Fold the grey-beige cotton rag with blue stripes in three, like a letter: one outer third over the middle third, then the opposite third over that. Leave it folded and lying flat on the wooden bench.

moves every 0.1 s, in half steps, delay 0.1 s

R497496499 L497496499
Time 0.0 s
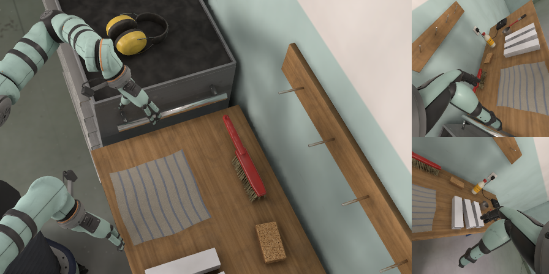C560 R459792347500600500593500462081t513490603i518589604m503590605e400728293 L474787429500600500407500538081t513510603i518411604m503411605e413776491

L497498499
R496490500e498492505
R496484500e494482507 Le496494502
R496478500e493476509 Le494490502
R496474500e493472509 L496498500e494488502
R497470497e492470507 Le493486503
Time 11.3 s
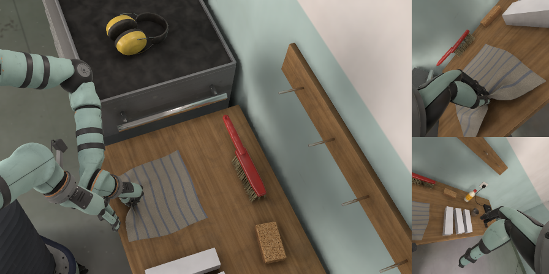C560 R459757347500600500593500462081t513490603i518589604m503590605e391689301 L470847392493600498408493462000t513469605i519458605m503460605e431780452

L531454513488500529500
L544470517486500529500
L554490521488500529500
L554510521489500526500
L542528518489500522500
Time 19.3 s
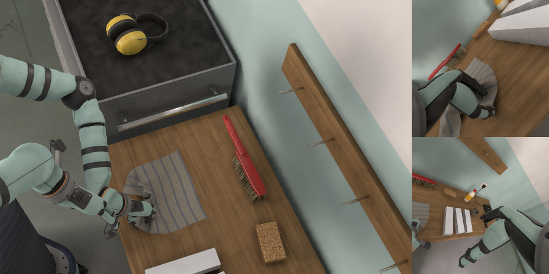C560 R458757347500600500593500462081t513490603i518589604m503590605e391689301 L479853380502600500404502471025t513491605i518454606m503453605e434782440

Li500505499m500504500
Li500505498m500505500
Lm500505500
Lm500504500
Lt500490500m500499500
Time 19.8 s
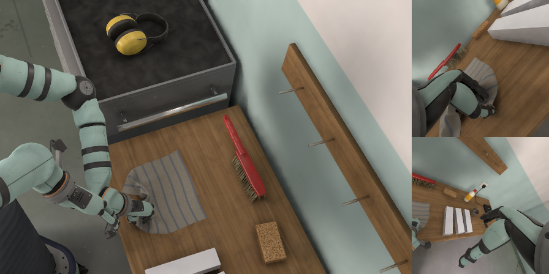C560 R459757347500600500593500462081t513490603i518589604m503590605e391689301 L479853380502600500404502471016t513489604i518462604m503461605e434782440

Lt501484498i499504499m500501499
Lt501477496i499508497m500503498
Lt501478495i499509496m501505498
Lt501484496i499508496m501506498
hold
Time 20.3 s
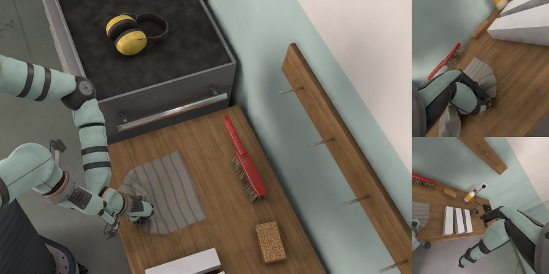C560 R458757347500600500593500462081t513490603i518589604m503590605e391689301 L479853380501600500404501471000t513476603i517464603m504464603e434782440

hold
L503488501501500502500t502486497
L511470500500504506500m499502499
L526460496499508513500t502486496
L543460495496512521500t502486496
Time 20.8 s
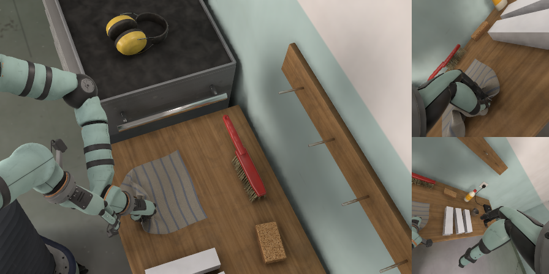C560 R459757347500600500593500462081t513490603i518589604m503590605e391689301 L481849380498600500404498473000t512475604i516464603m504465603e435781441

L552476494493514526500t503486496
L553496492493514526500
L540512492495512519500
L522520495496508510500
L508516499t503486496
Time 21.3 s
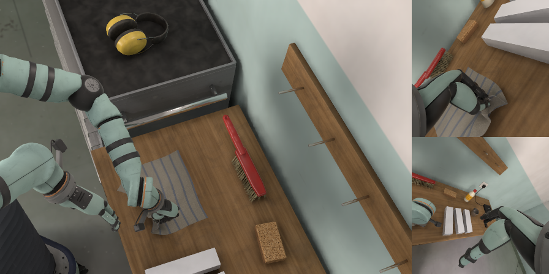C560 R459757347500600500593500462081t513490603i518589604m503590605e391689301 L492848378477597497404477484000t511475604i516464603m503465603e440775435

hold
hold
hold
L497498499
hold
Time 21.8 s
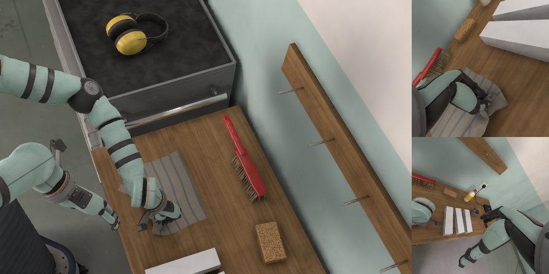C560 R459757347500600500593500462081t513490603i518589604m503590605e391688301 L494850378476597496404475486000t511475604i516464603m503465603e440775434

hold
hold
hold
L493494503504500488500i500507496m501501499
L489492505505500474500t502494499i501497501m500493502e497500520
L484492504504500468500t501507500i502480503m499480503
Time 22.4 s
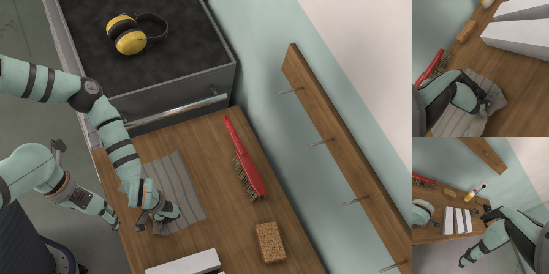C560 R459757347500600500593500462081t513490603i518589604m503590605e391689301 L493850379482598498403482486000t511474604i516463603m504464604e440776435

L482492503506500467500t501516501i501469503m499471503
L484494502504500468500t501517501i500476501m500474500
L483496500504500468500i500484499
L485498500504500468500
L489498500505500470500
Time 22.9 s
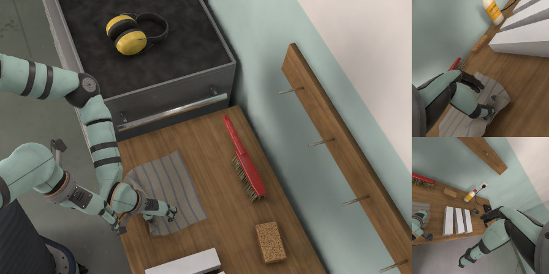C560 R459757347500600500593500462081t513490603i518589604m503590605e391689301 L490849380512599502402513486044t513489604i518433606m503433605e437779440

L506496498505500474500
L522496495503500481500
L535496495
L543494494500500496500e515486474
L545492495t500499500
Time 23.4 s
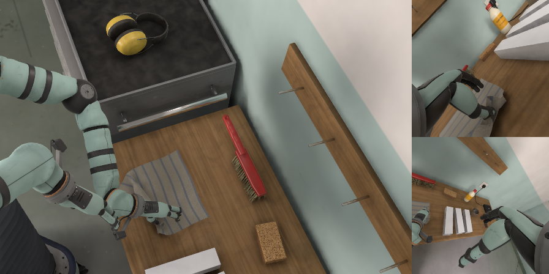C560 R459757347500600500593500462081t513490603i518589604m503590605e391689301 L497849379529596504405529486047t513491604i518431605m504432605e435782438

L545490495500500500500
L537486496
L525478498
L503462501
L476452510499496503500
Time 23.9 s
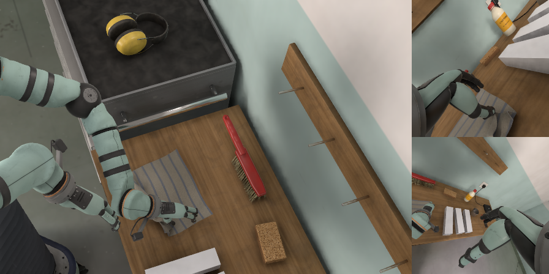C560 R459757347500600500593500462081t513490603i518589604m503590605e391689301 L507845378529596504405529486046t513490604i518431605m504432605e439778432

L447460528497488508500e494490550
L424474546496482512500e485498560
L412486555495478515500e475506562
L411492558494476517500e470510560
L413492557496478517500e471508555
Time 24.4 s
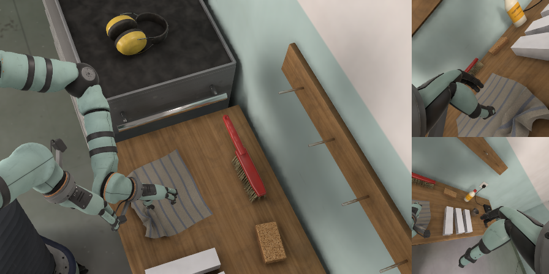C560 R459757347500600500593500462081t513490603i518589604m503590605e391689301 L489838389519598504406519472046t513490604i518431605m504432605e436777447

L414494554496478517500e469506551
L423494549496478517500e470506544
L433494542497482514500e475502538
L443496534498486512500
L455496527499488509500
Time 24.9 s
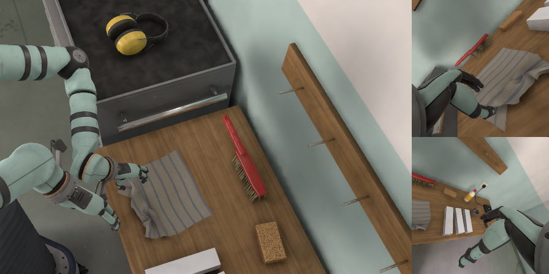C560 R459757347500600500593500462081t513490603i518589604m503590605e391689301 L469837402505600501411505455046t513490604i518431605m504432605e427778461

L473496518500492506500
hold
hold
hold
hold
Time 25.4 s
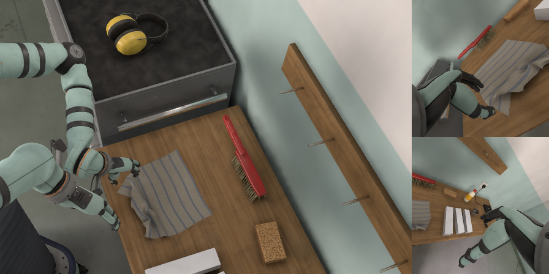C560 R459757347500600500593500462081t513490603i518589604m503590605e391689301 L464837406502600501413502451046t513490604i518431605m504432605e425778464

L505508474497502503500
L512518450495504509500
L516524439494504511500
L516524438494504511500
L512526450495504509500
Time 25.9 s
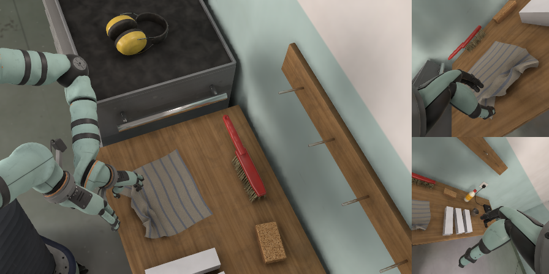C560 R459757347500600500593500462081t513490603i518589604m503590605e391689301 L467842395495600498412494453046t513490604i518431605m504432605e427782457

L506526467495502504500
L500526483
L497526493
L494524496500500500500e500504489
L491520493
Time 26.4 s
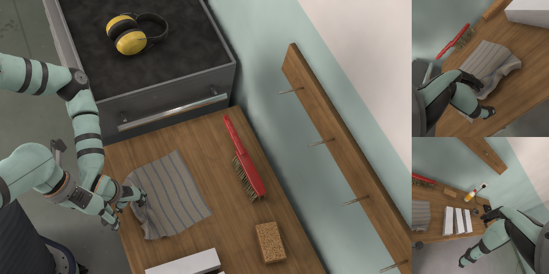C560 R459757347500600500593500462081t513490603i518589604m503590605e391689301 L469850389491599495412490454046t513490604i518431605m504432605e428786449

L485510489
L478502489
L474500489
L473500487i500501500
L473500487m500500501
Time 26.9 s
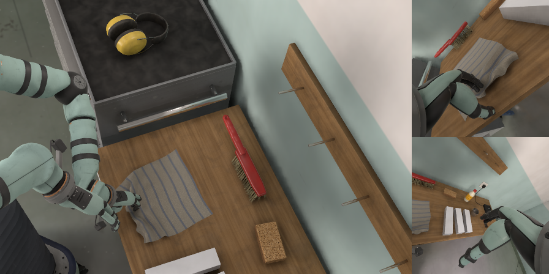C560 R459757347500600500593500462081t513490603i518589604m503590605e391689301 L464852386491600496412490454046t513490604i518431605m504431605e427787447

L476498488
L482484492
L490468496500500500500
L503458503502500495500
L514456507505500491500
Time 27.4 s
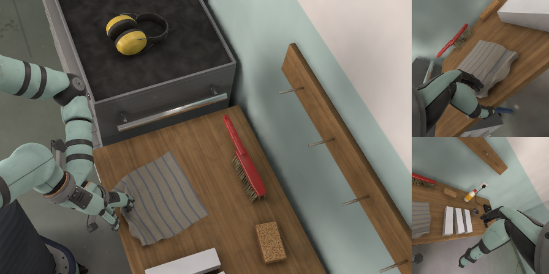C560 R459757347500600500593500462081t513490603i518589604m503590605e391689301 L461848384492600496412491454046t513490604i518432605m504431606e426789447

L517462510506500489500e514484503
L516468508506500489500
L509480505
L503492501501500497500
hold
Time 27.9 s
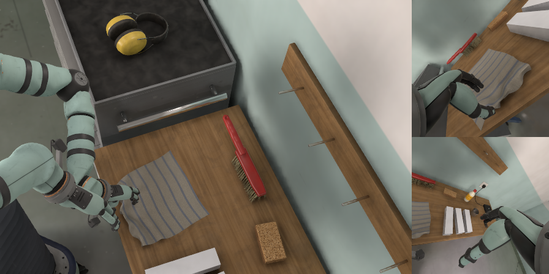C560 R459757347500600500593500462081t513490603i518589604m503590605e391689301 L465840386500600500411500454046t513490604i518432605m504431606e429786448

hold
L496516495500494500500t500497500i500503500m500503500
L496534491500490500500t500496500i500502500m500502500
L496536491500492500500t500491499i500505499m500503499
L496530495500496500500t500499500i500501500
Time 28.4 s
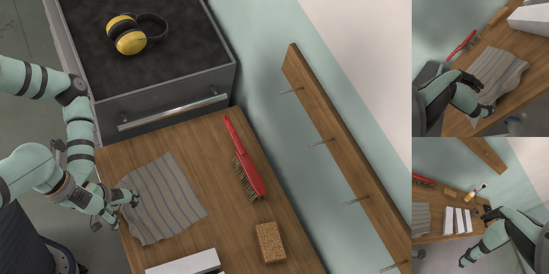C560 R459757347500600500593500462081t513490603i518589604m503590605e391689301 L465846385500600500413500450041t513487604i518434605m504433606e428788446

L497524499m500501500
L497518499
L497516499
L497514499
hold
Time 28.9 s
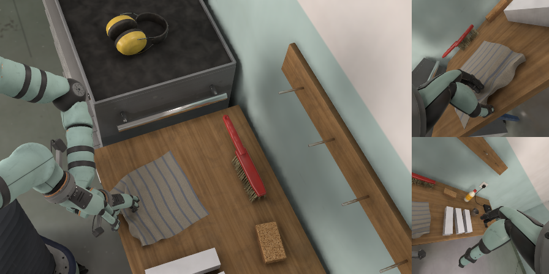C560 R459757347500600500593500462081t513490603i518589604m503590605e391689301 L465852385500600500414500449039t513486604i518434605m504435605e426790443

L496502500500498500500
hold
Li500501500
Lt500497500i500503500m500503500
L498500501t500495500i500505500m500505500
L501500502
